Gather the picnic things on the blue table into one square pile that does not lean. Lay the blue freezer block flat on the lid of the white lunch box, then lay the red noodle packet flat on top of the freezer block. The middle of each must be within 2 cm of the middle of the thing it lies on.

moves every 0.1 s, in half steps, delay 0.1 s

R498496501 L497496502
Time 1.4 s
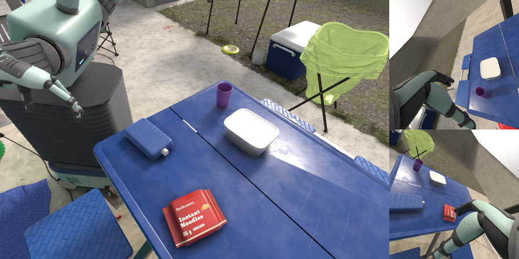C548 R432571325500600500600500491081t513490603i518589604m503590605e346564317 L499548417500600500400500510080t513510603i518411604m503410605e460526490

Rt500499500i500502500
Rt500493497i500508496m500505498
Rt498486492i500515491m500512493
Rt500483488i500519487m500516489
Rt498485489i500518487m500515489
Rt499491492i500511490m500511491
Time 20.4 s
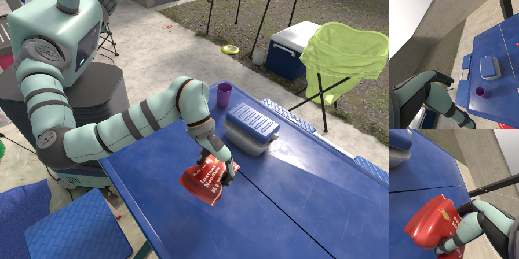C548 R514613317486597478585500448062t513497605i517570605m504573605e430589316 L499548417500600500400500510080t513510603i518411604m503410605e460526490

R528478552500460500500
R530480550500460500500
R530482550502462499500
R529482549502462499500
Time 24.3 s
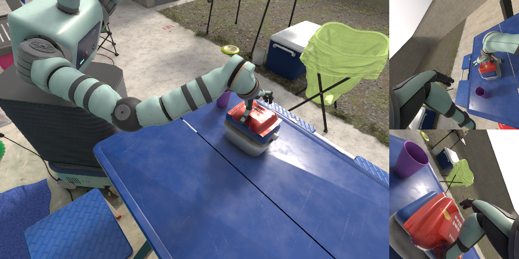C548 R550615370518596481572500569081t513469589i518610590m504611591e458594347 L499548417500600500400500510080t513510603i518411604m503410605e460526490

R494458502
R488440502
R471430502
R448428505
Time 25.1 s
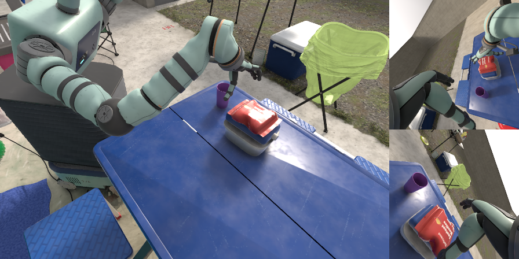C548 R533593371519596481572499569081t513469589i518610590m504611590e454588338 L499548417500600500400500510080t513510603i518411604m503410605e460526490

R445484505
R461492506
R475496504
hold
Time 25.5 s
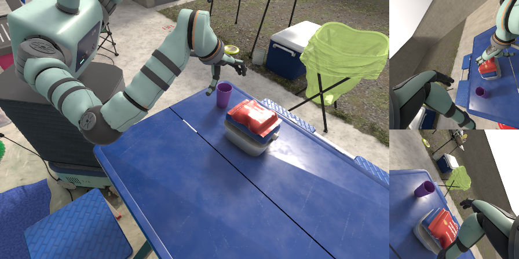C548 R523590372519596481572500569081t513469589i518610590m504611590e448587331 L499548417500600500400500510080t513510603i518411604m503410605e460526490

hold
hold
hold
hold
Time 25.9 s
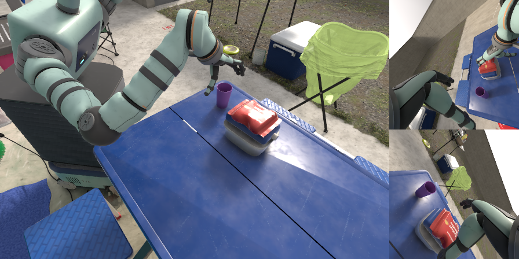C548 R522590372518596481572500569081t513469589i518610590m504611590e448587330 L499548417500600500400500510080t513510603i518411604m503410605e460526490

hold
hold
hold
hold
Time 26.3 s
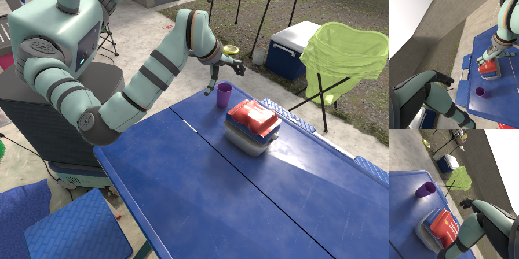C548 R522590372518596481572500569081t513469589i518610590m504611590e448587330 L499548417500600500400500510080t513510603i518411604m503410605e460526490

R497496502
done
